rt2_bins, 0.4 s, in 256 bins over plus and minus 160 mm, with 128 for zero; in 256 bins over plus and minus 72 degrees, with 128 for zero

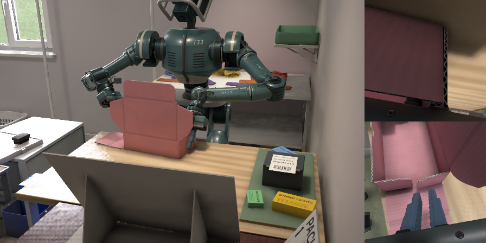R 462 -178 103, 29 58 -76, 96 -14 26, 13. L 495 113 29, 60 -7 -80, 14 99 1, 9. Base. Camera 1736 482 594, -90 -28 -34, -29 96 -2

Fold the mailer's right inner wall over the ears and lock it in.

0 122 72 118 127 146 128 225 128 129 129 122 128 128 255 128 128 128
